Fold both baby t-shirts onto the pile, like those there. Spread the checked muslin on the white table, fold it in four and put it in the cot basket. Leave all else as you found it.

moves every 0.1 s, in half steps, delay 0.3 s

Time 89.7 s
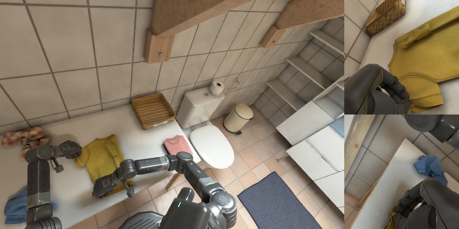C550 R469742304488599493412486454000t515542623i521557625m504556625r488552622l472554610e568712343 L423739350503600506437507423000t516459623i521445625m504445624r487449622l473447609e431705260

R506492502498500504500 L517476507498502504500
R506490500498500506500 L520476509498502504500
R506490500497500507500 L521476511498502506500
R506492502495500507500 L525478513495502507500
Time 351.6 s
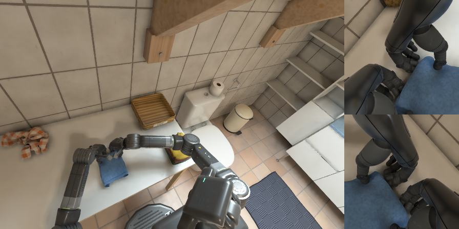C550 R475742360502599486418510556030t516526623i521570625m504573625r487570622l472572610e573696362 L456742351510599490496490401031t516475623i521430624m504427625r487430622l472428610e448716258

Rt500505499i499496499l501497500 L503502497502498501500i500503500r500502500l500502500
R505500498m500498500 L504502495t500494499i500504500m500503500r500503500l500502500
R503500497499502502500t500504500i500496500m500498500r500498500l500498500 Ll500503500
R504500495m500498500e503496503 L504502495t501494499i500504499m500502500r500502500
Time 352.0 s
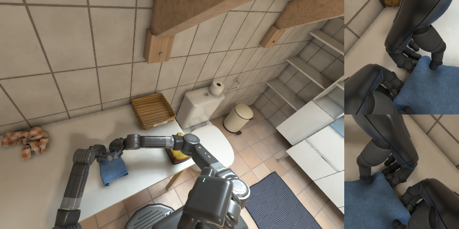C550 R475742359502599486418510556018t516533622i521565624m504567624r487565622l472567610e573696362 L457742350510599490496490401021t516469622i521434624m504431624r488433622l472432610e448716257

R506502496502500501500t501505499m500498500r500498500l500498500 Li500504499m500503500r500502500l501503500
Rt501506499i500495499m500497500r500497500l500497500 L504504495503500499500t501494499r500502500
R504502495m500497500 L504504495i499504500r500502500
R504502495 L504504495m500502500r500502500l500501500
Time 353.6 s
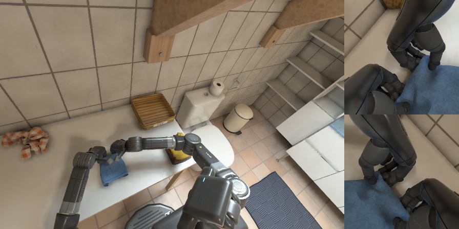C550 R476742357500599487418507557008t516538622i521562625m504561625r487557622l472559609e575696363 L458742348510599493497493400007t516461622i521439625m504438624r487442622l473440610e448717254

Li500506498
Lt500495498
Lt500494498i500507498m500503499r500501500l500501500
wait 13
R505496498 L504496495
R506488496 L504488495
R506478496502500501500 L503480493
R506472496 L503474493502500501500r500501500
R506466496 L502468494
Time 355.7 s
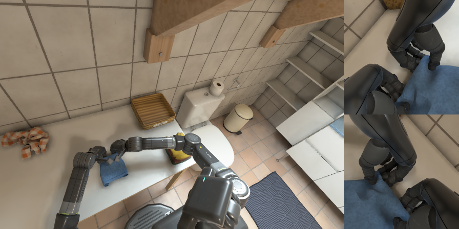C550 R476742357500599487418507557008t516538622i521562625m504561625r487557622l472559609e575696363 L458742348510599493497493400006t516461622i521440625m504439625r487443622l473442610e448717254

R508464497502502501500r500499500 L504464495502500501500
R508460497504502502500 L505458493504500502500m500502499
R507458494504500502500 L505456493
R508452492504498502500 L505452493503500503500
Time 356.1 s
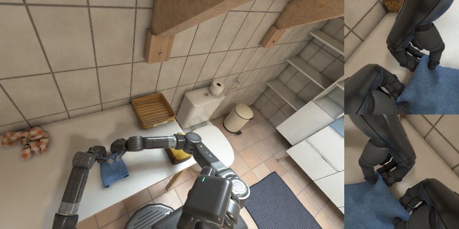C550 R477737356499599488418506557008t516538623i521561625m504560625r487557622l472559609e575695364 L458737347510599494497494400005t516460622i521441625m504440625r487444622l473442610e446715253

R509448493504500502500t500507498 L506448492503500503500
R509444493504500502500 L506444490504500502500
R510440491505500504500i499493498l500499500e500468511 L507440488504500502500
R510436491505498504500 L509436489506498502500
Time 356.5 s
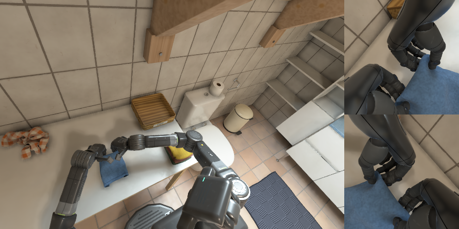C550 R478729355498600491418504557008t516538623i521561625m504560625r487556622l472559609e575691366 L459729346509600496497496400005t516460622i521441625m504440624r487444622l473442610e445713254

R514436493506498502500 L510434491507498503500
R512434496507498503500 L509434493507498505500
R512436498507498503500 L509436495505498504500
R510438502507498503500 L508438501506498502500
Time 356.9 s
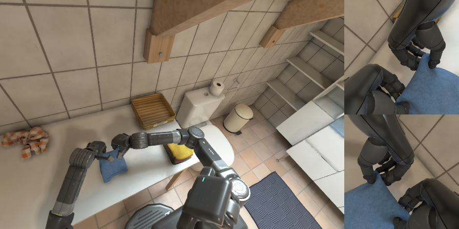C550 R479717354496600494418500557007t516538623i521561625m504560625r487556622l472558609e575685368 L460717344507600499498500400005t516460622i521441625m504440624r487444622l473442610e442709255

R510442508506498502500 L508440506507500503500
R509442515506498502500 L508442512507498503500
R509446519507498503500 L508444516507498505500
R509448525507498505500e512468507 L509446521507498505500
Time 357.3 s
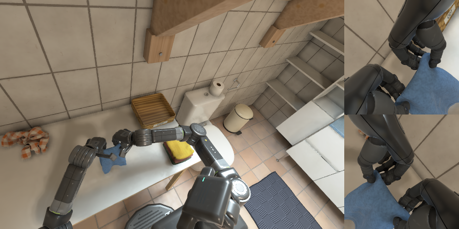C550 R481704353494600499417495556007t516539623i521561625m504560625r487556622l472558609e575679369 L461704344505600504499504400005t516460622i521440625m504440624r487444622l473442610e441705259

R508452527507498505500 L510452524505498504500
R507454529507498505500 L509454525506498502500
R508460527506498502500 L507460525506498502500
R506464526506498502500 L505464524507498503500
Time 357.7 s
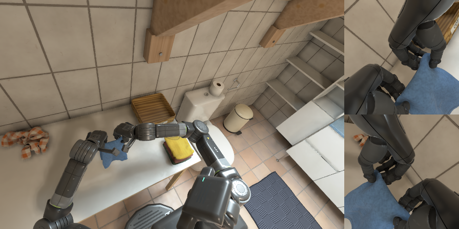C550 R482693357491600503416491554007t516539623i521562625m504560625r487556622l472558609e576673370 L463693347502600509500509400005t516460622i521440625m504440624r487444622l473442610e440700265

R506470522506498502500 L504470521505498504500
R505482515 L504480512
R504492506
hold
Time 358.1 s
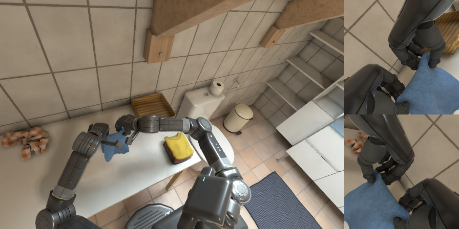C550 R482684364489599508416486552007t516539623i521561625m504560625r487556622l472558609e579668371 L464684353499599514501514401005t516460622i521440625m504440624r487444622l473442610e441694273

hold
hold
hold
hold
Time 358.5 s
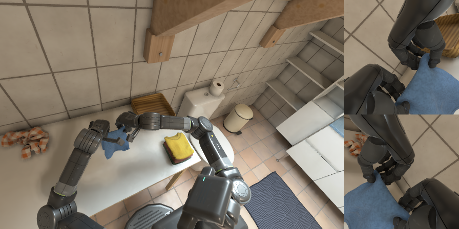C550 R483682365488599508416486552007t516539623i521561625m504560625r487556622l472558609e579667371 L464682354499599514502514401005t516460622i521440625m504440624r487444622l473442610e441693274

hold
hold
hold
hold
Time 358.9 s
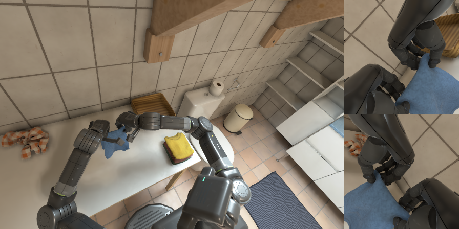C550 R482682365488599509416486552007t516539623i521561625m504560625r487556622l472558609e579667371 L464682354499599514502514401005t516460622i521440625m504440624r487444622l473442610e441693274

hold
hold
hold
hold
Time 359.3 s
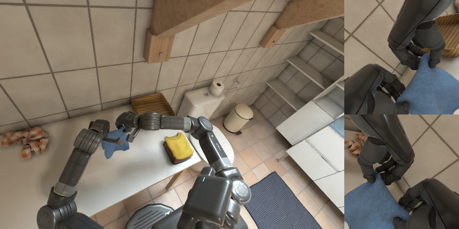C550 R482682365488599509416486552007t516539623i521561625m504560625r487556622l472558609e579667371 L464682354499599514502514401005t516460622i521440625m504440624r487444622l473442610e441693274

hold
hold
B499498500
B494491500
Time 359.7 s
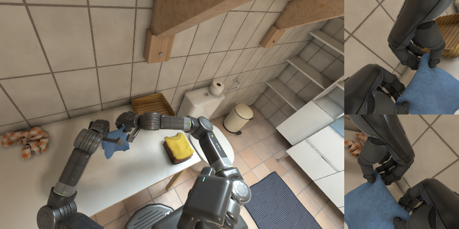C550 R482682365488599509416486552007t516539623i521561625m504560625r487556622l472558609e579667371 L464682354499599514502514401005t516460622i521440625m504440624r487444622l473442610e441693274

B486479500
B479467499
B473457499
B468450499
